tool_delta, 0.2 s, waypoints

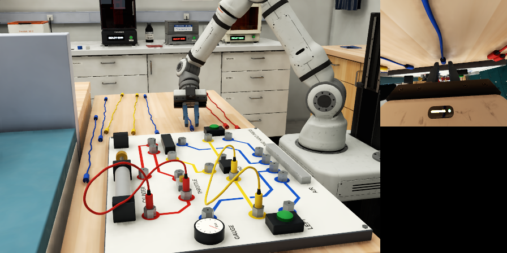R 4 377 1195, 5 64 -77, 100 0 7, 22. Base. Camera 402, 0 31 95, 100 0 0

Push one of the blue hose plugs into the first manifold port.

R507500507500500500500 B500500500
